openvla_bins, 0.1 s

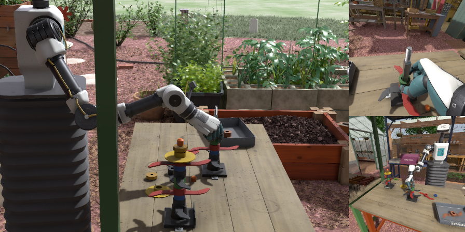R 143 80 1877, 24 69 68, 87 16 -46, 15, tips 16 26 124, 15 68 125, 6 45 62, -10 43 56, -22 42 51. Base. Camera 788, 1 -95 -31

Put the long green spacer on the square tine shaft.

128 128 128 128 128 128 48 128 126 128 128 130 128 128 128 128 128 128 128 128 128 128 128 128 128
